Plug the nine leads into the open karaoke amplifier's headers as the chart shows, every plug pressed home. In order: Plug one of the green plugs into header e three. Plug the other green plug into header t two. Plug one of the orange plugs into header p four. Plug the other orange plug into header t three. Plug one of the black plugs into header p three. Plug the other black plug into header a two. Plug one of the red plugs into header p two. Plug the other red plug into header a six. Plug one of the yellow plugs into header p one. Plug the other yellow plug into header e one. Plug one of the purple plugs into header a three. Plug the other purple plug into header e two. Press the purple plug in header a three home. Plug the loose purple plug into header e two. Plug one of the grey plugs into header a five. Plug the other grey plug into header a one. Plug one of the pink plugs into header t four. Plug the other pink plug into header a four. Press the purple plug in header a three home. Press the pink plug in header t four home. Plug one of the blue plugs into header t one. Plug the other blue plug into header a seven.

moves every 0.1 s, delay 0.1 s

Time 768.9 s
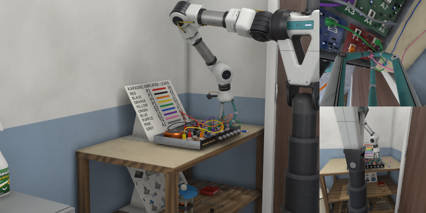C509 R591621847513595527558470576004t500485697i503503700m496503700e531482802

Rt500496502i514507500m488506500
Rt500496502i514507501m489505501
Ri510505501
Rt500498501m499501500
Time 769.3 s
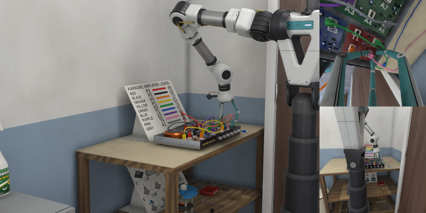C509 R591621847513595527558470576026t500480700i517510699m484509700e531482803

hold
R501496499
R501492499i501501501
R501487498t500501500i500500501
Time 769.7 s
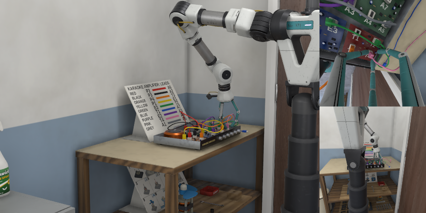C509 R591621847513595527558470576030t500479700i520511699m483510700e531482802

R501483498t500501499i499500501
R501477498t500501499
R501474499i498499500
R502480499i498499499
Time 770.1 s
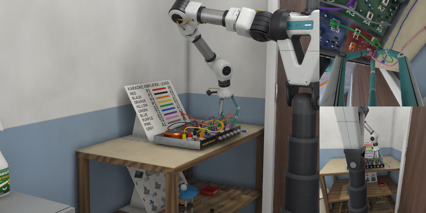C509 R590615847513595527558470576028t500480699i519511700m483510700e530479799

R502488499
hold
hold
hold
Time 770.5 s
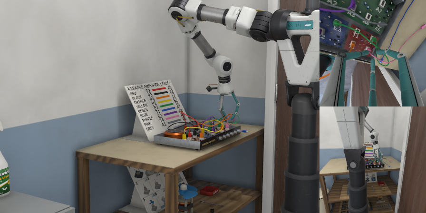C509 R591611847513595527558470576027t500480699i517510699m483510700e530475797

R502488499500501500500t500501500i499499500m501499500
R501476500500502501500t500504499i495497499m505497498
R500461505500506503500t500501500i499500500m501499500
R498452511499512507500
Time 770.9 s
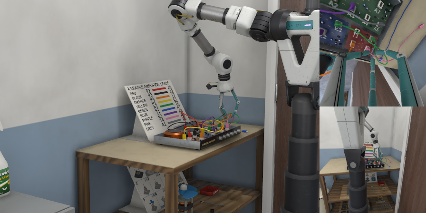C509 R590607847513595527559471575021t500483699i514508699m486508699e530473795

R496455524498522512500m498501501
R494463536498532515500
R494477546497539516500
R493487551497542516500
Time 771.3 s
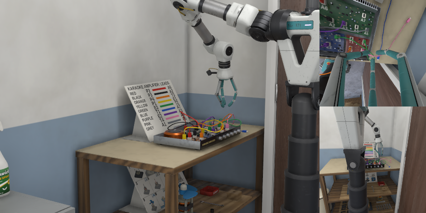C509 R588594855507597523579481558024t500482699i516509699m484509699e532464794

R493496554497543515500
R492501555497543515500
R492506556497544514500
R492509555497544513500
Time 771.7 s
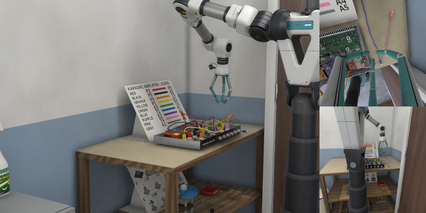C509 R585593872500598518599497515024t500482699i516509699m484509699e536468803

R493513556497544511500
R492516555497544511500
R493519556497543510500
R493522556497543509500
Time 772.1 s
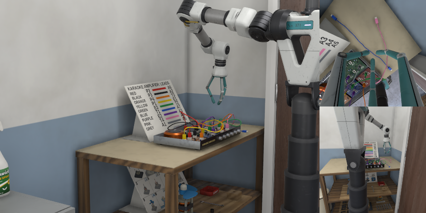C509 R582597890496599514594509466024t500482699i516509699m484509699e540478815

R493524557497542508500
R493528557497541508500
R494532557498536507500
R496536554498530506500
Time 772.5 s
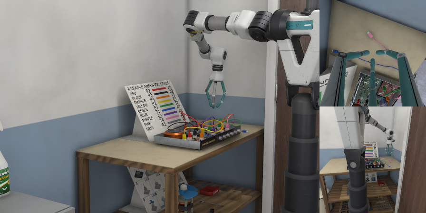C509 R580606909493599513567514427024t500482699i516509699m484509699e548490826

R498538544499522504500
R499537531500515503500
R500532517
R500525507
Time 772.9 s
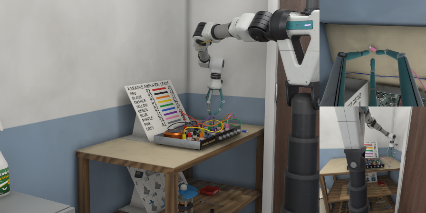C509 R579619924492599512547514413024t500482699i516509699m484509699e561504836

R500515501
hold
hold
hold
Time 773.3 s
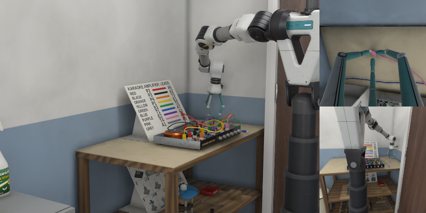C509 R579624925492599513545515412024t500482699i516509699m484509699e564508838

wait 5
R500497497
R500497496
hold
R500498497
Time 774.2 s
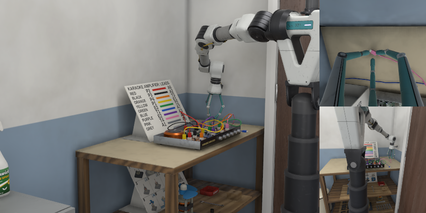C509 R579624925492599513545515412024t500482699i516509699m484509699e564508838

hold
hold
R500502498500499500500
R500506497500497500500
R500509497500495500500
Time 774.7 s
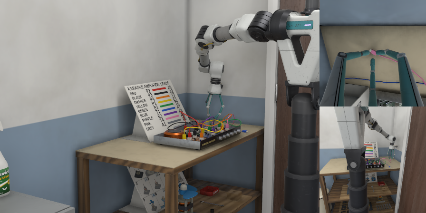C509 R578624925492599513546515412024t500482699i516509699m484509699e564508838

R501510497500495500500
R501511497
R501511497500498500500
R500509498
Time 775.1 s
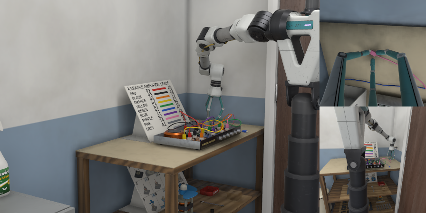C509 R578628924491599512550515415024t500482699i516509699m484509699e566510839

R500506498
R501503498
hold
Rt500501500
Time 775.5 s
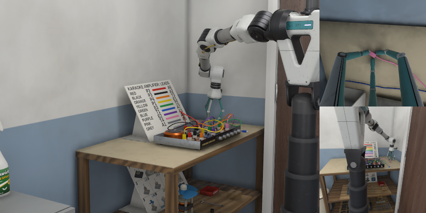C509 R578631924491599513550515415024t500481699i516509699m484509699e567512839

Rt500503499i497498499m504498499
Rt500504499i495497499m506497498
hold
Rt500504499
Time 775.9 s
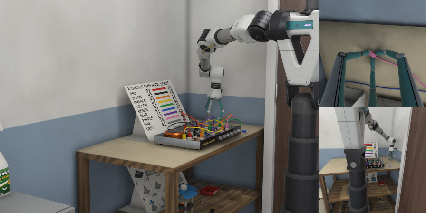C509 R578631924491599513550515415019t500482699i513508699m488507698e567512839

hold
hold
R500496497t500508498i493496497m506496498
R500493497t500509497i490494496m508495497
R500489498t500508498m509495497
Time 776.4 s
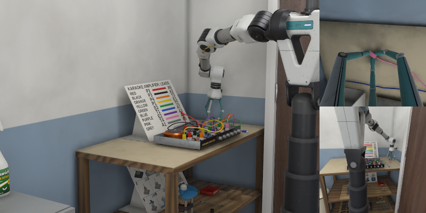C509 R578631924491599513550515415015t500485698i513507698m489506698e567512839

R500486498i490495497m510496497
R501484499
R501483499
R501487498
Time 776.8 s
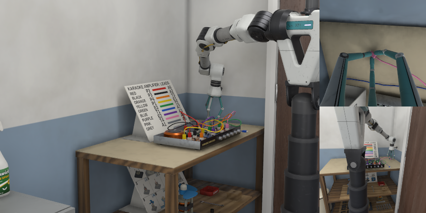C509 R578627924491599513550515415010t500490697i512505698m489503698e565510839

hold
R500496498
Ri490498497
hold
hold
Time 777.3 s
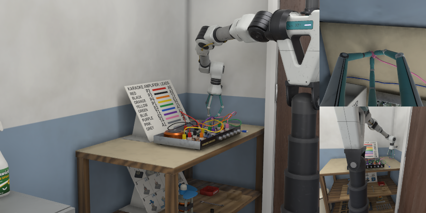C509 R578625924491599512550515415010t500490697i512505698m489503698e564509838

R499489495501499500500
R497479490501498500500m510498497
R490470479502495501500
R485468467502492502500i489498497
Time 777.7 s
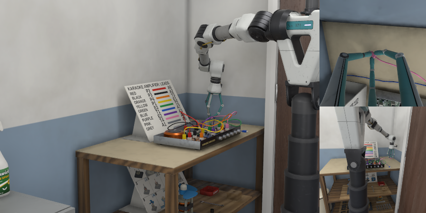C509 R578622923491599513551516416010t500490697i512505698m489503698e563507837

R479468456503489503500
R476469449504487504500
R475471444505486505500
R476473441506485505500m510499497
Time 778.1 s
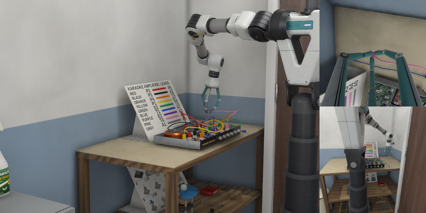C509 R570612910486598516560522423010t500490697i512505698m489504698e551494829

R477476439506485506500
R478479438507485507500
R480484437508485508500
R480490436509486510500i489498496
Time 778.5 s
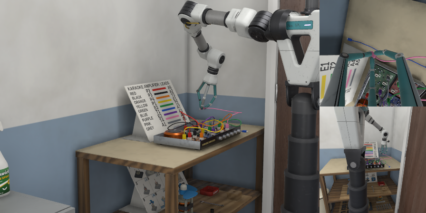C509 R562604892476595521570532436010t500491697i512505698m489504698e542480818

R482502437510488512500
R484514442511491515500m511499497
R488525455509494514500
R491531470507496511500
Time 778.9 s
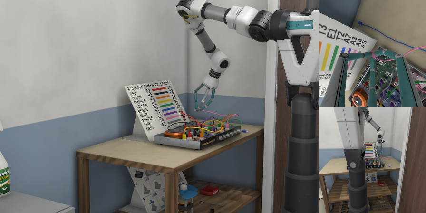C509 R554605872460587528572549450010t500491697i512505698m489504698e540472812

R495530484504498507500m511498496
R497525492
R499515496
hold
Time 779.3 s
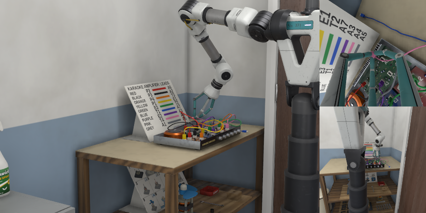C509 R551614867453583531569556454010t500491697i512505698m489504698e542478818

Ri488499496
hold
hold
Ri489498496m511499496
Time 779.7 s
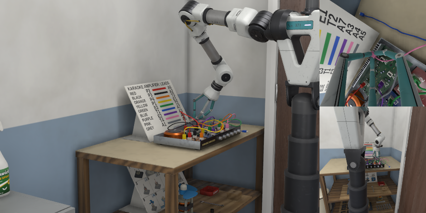C509 R551615867453582531569557454010t500491697i511506698m489504698e543480819

hold
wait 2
R501499499
R502500500i488498496
hold
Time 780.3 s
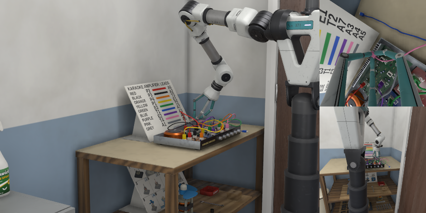C509 R551615867453583531569556454010t500491697i511506698m489504698e543480819

hold
Rm512499496
Rt500499500
hold
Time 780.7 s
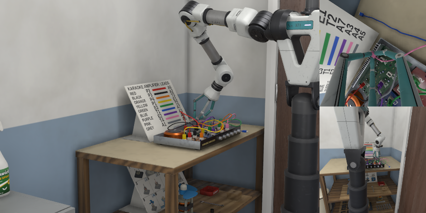C509 R551616867453583531569556454010t500491697i511506698m489504698e543480819

hold
R501501499501500501500t500498501i491499497m509501498
R502503499501500502500t500497502i493500498m507501499
R502505498503500505500t500496502i494500499m506502499
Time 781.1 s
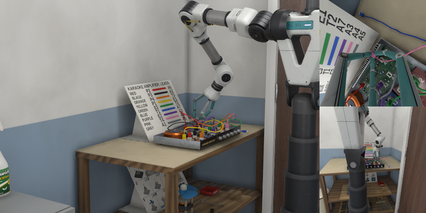C509 R551616867453582532569557455011t500489697i512506698m489505698e543480819

R503505498505500508500t500499500i497499499m503499499
R503506497507500512500
R504506497508500514500i497499499m502499499
R504507497509500515500t500500501
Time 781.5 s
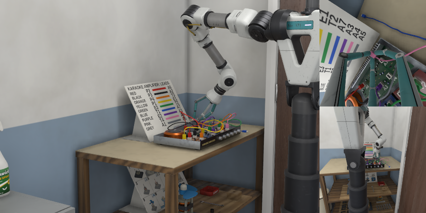C509 R552617867446576536563565458014t500486698i513505698m489505698e546485823

R504507497510500515500i498501500m502501500
R503508497510500515500t500501500i498502500
R503509498510500515500i499502500m501502500
R503509498509500514500t500501499i499501500m500501500
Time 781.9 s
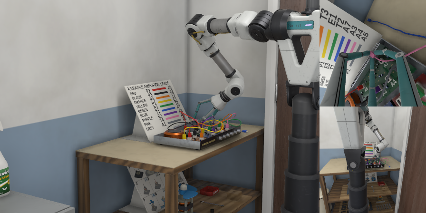C509 R552618866434562544551579466014t500484699i513504698m489503698e551495829

R503508498508500512500t500501500i500501500m499501500
R503506498506500509500t500501500
hold
R502502499i500499500
